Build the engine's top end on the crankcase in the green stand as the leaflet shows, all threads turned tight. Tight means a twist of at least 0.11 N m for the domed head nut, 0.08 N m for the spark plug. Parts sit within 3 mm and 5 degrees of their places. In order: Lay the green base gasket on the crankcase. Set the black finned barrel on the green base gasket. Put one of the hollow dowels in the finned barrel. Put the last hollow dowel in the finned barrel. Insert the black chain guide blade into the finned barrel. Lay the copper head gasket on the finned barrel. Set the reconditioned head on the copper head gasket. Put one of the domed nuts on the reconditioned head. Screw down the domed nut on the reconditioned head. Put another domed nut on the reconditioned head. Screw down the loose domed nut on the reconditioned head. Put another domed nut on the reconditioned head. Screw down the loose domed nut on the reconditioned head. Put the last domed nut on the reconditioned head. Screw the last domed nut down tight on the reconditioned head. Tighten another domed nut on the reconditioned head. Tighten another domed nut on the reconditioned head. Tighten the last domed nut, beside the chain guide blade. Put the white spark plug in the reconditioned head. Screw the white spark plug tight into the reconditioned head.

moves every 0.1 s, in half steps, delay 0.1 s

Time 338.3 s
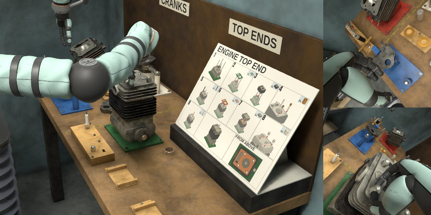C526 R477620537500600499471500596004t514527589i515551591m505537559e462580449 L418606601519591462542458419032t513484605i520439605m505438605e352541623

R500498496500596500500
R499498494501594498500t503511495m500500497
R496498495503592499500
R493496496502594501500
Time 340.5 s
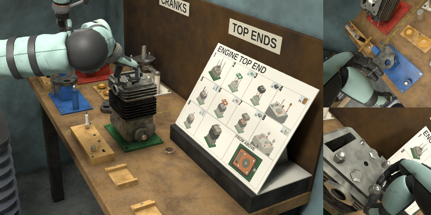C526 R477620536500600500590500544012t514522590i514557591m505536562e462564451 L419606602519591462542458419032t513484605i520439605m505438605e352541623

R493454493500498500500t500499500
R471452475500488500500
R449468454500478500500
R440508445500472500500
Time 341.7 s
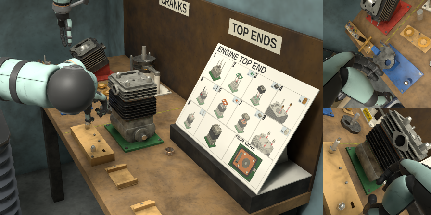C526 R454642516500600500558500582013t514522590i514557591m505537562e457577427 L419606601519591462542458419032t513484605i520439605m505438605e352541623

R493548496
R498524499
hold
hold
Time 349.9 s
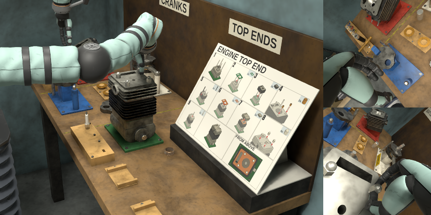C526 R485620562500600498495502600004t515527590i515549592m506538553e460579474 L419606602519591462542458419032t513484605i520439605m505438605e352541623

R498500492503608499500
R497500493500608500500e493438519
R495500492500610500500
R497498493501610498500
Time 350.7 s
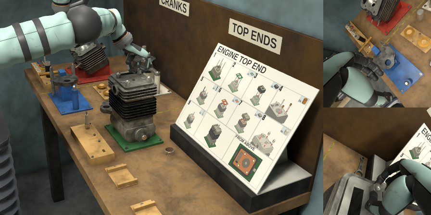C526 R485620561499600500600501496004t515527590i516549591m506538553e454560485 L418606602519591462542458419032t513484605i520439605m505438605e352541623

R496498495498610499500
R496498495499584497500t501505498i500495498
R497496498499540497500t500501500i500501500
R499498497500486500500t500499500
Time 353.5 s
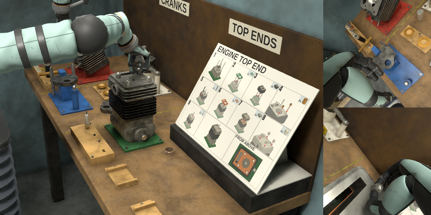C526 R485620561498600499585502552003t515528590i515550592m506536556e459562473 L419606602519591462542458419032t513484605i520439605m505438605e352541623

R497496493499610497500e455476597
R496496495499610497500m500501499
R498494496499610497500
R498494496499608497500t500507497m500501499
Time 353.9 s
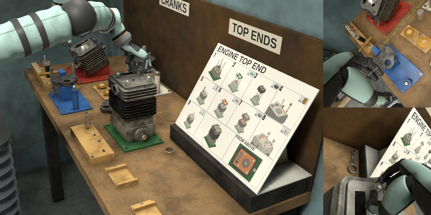C526 R484620561499600500596501472003t515527590i515549591m506537554e450557492 L419606602519591462542458419032t513484605i520439605m505438605e352541623

R498494496499544497500t501504499i501497498
R500494496499456497500t501500500i500501500m500499501
R502494494501406498500t501499500i500501500m500499501
R503496495500392500500t500498500i499502500
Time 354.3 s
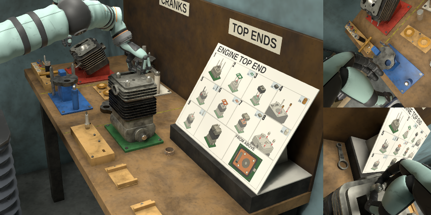C526 R484620561500600500594500465005t515526590i515550592m506537554e446558499 L419606602519591462542458419032t513484605i520439605m505438605e352541623

R501496498500390500500t500498500i500502500
R502496501502390501500t499497500i499503499e543524409
R502496501502388501500i500503499
R500498500502388501500t500499500
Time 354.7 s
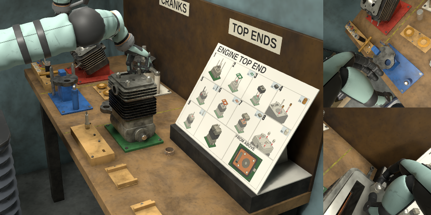C526 R485620561499600499589501546009t515523590i515553591m506537554e457559479 L419606602519591462542458419032t513484605i520439605m505438605e352541623

R498498499502390501500i500502500m500500503
R500496500504390500500t500501501i500500501m500500508
R502496501504390500500t499504501i500496501
R502498501502390501500
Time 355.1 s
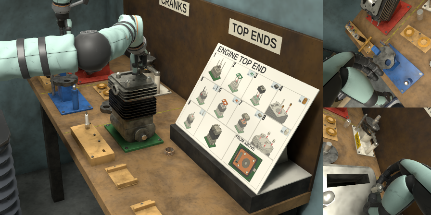C526 R485620561500600499525501597010t515523590i515555591m506536559e461570468 L419606601519591462542458419032t513484605i520439605m505438605e352541623

R497498501502396501500t500504500i501495500
R497498501502404501500i500500499
R496496500503436499500t500502500
R495496497501508498500t500498499i500497499
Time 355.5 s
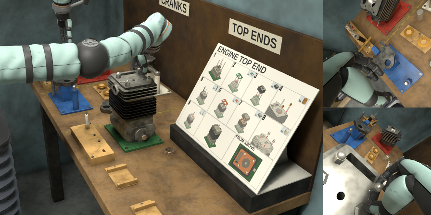C526 R485620562499600500453500588005t515527591i515552592m506536562e457579482 L419606602519591462542458419032t513484605i520439605m505438605e352541623

R497498493498568499500t500503498i501494498m500500499e527488427
R498498492498596499500t501507496i502491497m500500497
R500496493501606498500t501508496i502491496
R500496493501610498500t501507497m500500497
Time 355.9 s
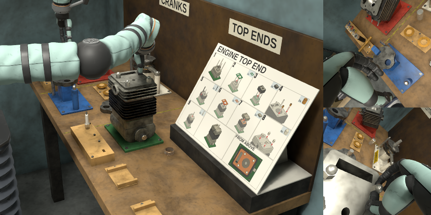C526 R485620562500600499502501600003t514528590i516551591m506537560e461576472 L419606601519591462542458419032t513484605i520439605m505438605e351541623

R498498492500610500500i501491495m500500497
R497498493501610498500
R497498493501610498500m500500497
R497496493501610498500
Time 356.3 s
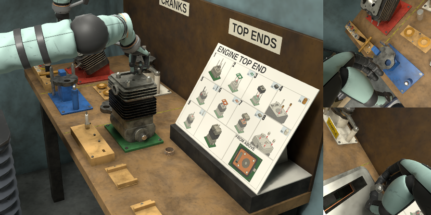C526 R485620561499600499576501565003t515528590i515550591m506537557e459561472 L419606602519591462542458419032t513484605i520439605m505438605e352541623

R497496493499610497500
R497496493499610497500m500500498
R497496493499610497500
R497496493499610497500
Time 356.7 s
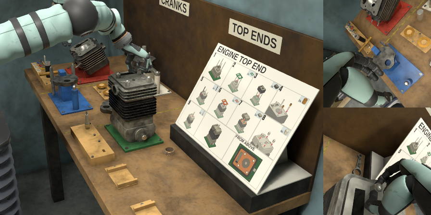C526 R484620561499600500599501488003t516527590i515550591m506537554e452555489 L419606602519591462542458419032t513484605i520439605m505438605e352541623

R498494496499604497500m500501499
R498494496499566497500
R498494496499524497500
hold
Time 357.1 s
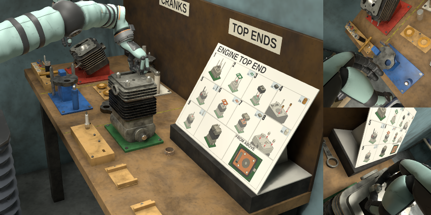C526 R484620561500600500574500433004t515527590i515549591m506538553e440561507 L419606602519591462542458419032t513484605i520439605m505438605e352541623

R499496494500500500500
hold
Rt500506498i501493497
R499492497t500502499i500497499
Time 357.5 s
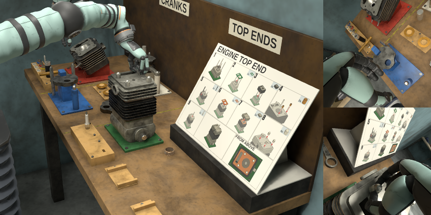C526 R484620561500600500574500433004t515527590i515549591m506538553e439562508 L419606602519591462542458419032t513484605i520439605m505438605e352541623

R499490497500496500500t500499500i500501500
R502492497500458500500t500499500
R503494495503416499500t500498500i500502500e552452424
R502496494502396501500t500498500i500503500
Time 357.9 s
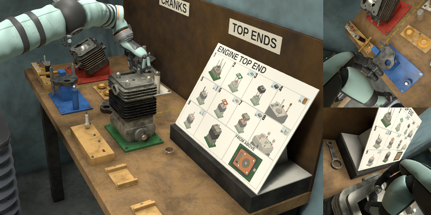C526 R485619561500600499587500450006t514525591i515550591m506538553e442559505 L419606602519591462542458419032t513484605i520439605m505438605e352541623

R500496496502390501500t500496500i500504500
R500498496502388501500
R501498498502390501500t500499500i500502500m500500502
R500498500502390501500t500501500i499502500m500499505
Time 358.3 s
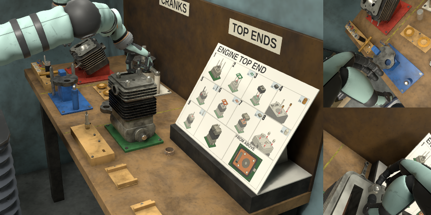C526 R485619561500600500595500531012t515521591i515554591m506538553e454555483 L419606601519591462542458419032t513484605i520439605m505438605e352541623

R500498500502390501500m500498506e527544434
R500496500502390501500m500499506
R500496500502390501500t500502500i500498500m499500505
R501496498502392501500t500505500i500495500
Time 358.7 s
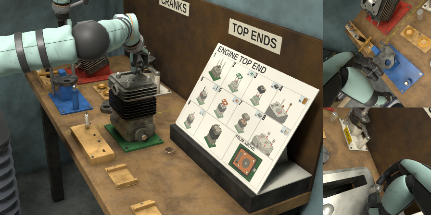C526 R485619561500600499541501591011t514522591i514556591m506536560e460564469 L419606602519591462542458419032t513484605i520439605m505438605e352541623

R500498500502392501500
R497500501503398499500i500495500
R496498502503408499500t500502500i500500499
R496498500502446501500
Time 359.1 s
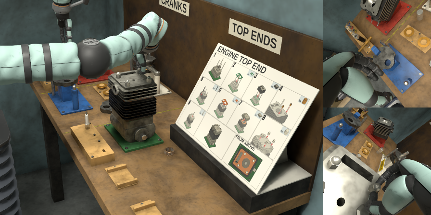C526 R486619562500600500464500593005t515527591i515552592m505536562e459577476 L419606602519591462542458419032t513484605i520439605m505438605e352541623

R493498496500516500500i500501500e505510484
R497496493498568499500t501500498i501496499
R499496490499594497500t501504497i501493498m500500498
R498496492501606498500t501506496i501491496m501500497
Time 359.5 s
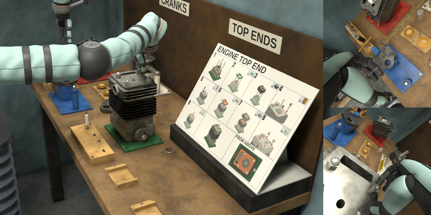C526 R486619562500600499483501598005t514527590i515552591m505536562e459579476 L419606602519591462542458419032t513484605i520439605m505438605e352541623

R496496495502608501500t501506497
R498498496500608500500i502491496m500500497
R498496496501610498500t501507498i502491496
R498496496501610498500m500500497
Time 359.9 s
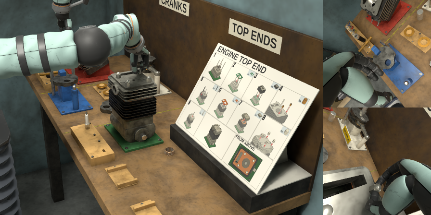C526 R485619561499600499560501580003t514528589i515550591m505536558e461567469 L419606602519591462542458419032t513484605i520439605m505438605e352541623

R498496496500610500500
R498496496498610499500m500500497
R498496496497610498500
R498496496497610498500
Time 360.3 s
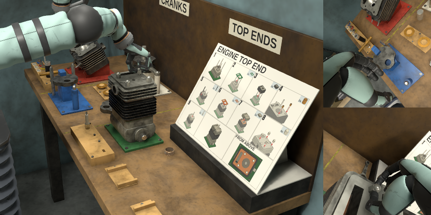C526 R485619561498600501600502509003t514528590i516550591m505536555e455559482 L419606602519591462542458419032t513484605i520439605m505438605e352541623

R498496496499610497500m500501498
R499496497499600497500t501506497i500493496m500501499
R499496497498526499500t501503499i500498499
R502496497498440499500t501500500i501501500m500499501e532478454
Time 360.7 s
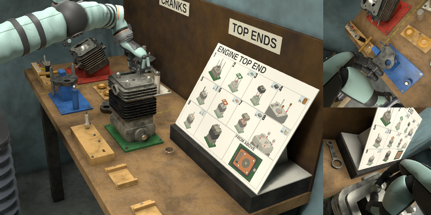C526 R484619561500600501581501441004t513527590i515550591m505537553e443561503 L418606602519591462542458419032t513484605i520439605m505438605e352541623

R503496495500400500500t501499500i501501500
R503496495500392500500t500498500i500502500
R502496497500390500500t500498500i500503500
R501496498500390500500t499497500i500504500
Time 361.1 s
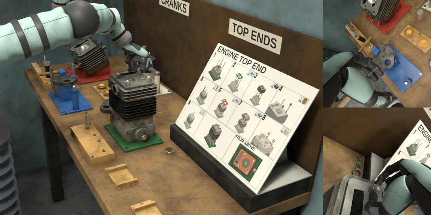C526 R485619561500600500600500510007t514525590i516552592m505536554e452557488 L419606601519591462542458419032t513484605i520439605m505438605e352541623

R501496498502388501500t499497500e534536420
R501496498502388501500t500499500m500500502
R501496498503390499500i499501500m500500505
R503496499503390499500t501502500i499498500m500501508
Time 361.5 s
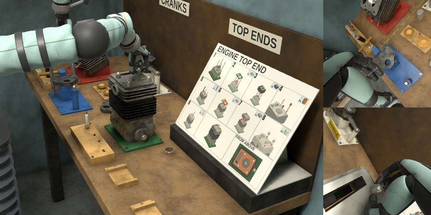C526 R485619561499600499559501581011t514522590i516555592m505536555e460564471 L419606602519591462542458419032t513484605i520439605m505438605e352541623

R503496499500390500500t501505500i499495500
R499498502502392501500i500495500
R496498502502398501500i500500499m500500501
R497498501501408498500t500502500i500501499
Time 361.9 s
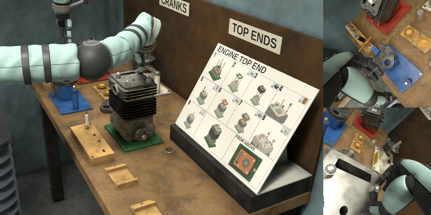C526 R485619562499600499481501598005t515527590i515552592m505537562e460577472 L419606602519591462542458419032t513484605i520439605m505438605e352541623

R496496500503444499500t500502500
R495496497500516500500t500499499i500497499
R499496494498570499500t500503498i501494498m500500498e525490426
R500498493499594497500t501507496i502491496m500500497
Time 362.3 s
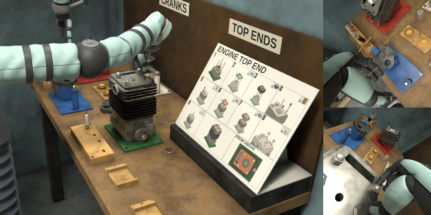C526 R485619562500600499474500597005t515527590i515551591m505537562e459578476 L419606602519591462542458419032t513484605i520439605m505438605e352541623

R498496492501604498500
R497496493502608501500t501507497i501491496m500500497
R496496495502610501500
R496496495501610498500m500500497
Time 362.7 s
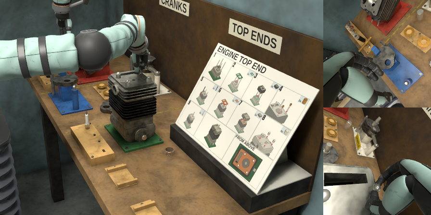C526 R485619562499600499543501590003t515528589i515551591m505537559e461569468 L419606602519591462542458419032t513484605i520439605m505438605e352541623

R496496495499610497500
R498496496498610499500m500500497
R498496496499610497500e461470589
R498496496499610497500
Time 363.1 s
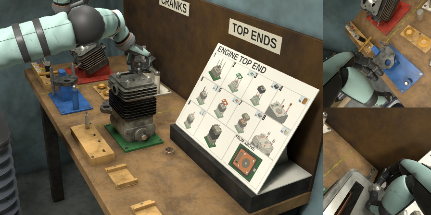C526 R485619561498600500596501529003t515528590i515550591m505537555e457558478 L419606602519591462542458419032t513484605i520439605m505438605e352541623

R498496496499610497500m500501498
R498496496498610499500
R498496499498606499500
R498494499499568497500
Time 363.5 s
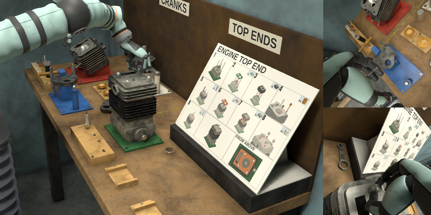C526 R484620561499600500586501449004t514527590i515549591m505538553e445557499 L418606602519591462542458419032t513484605i520439605m505438605e352541623

R499494497499524497500
hold
hold
Rt502507498i501494497
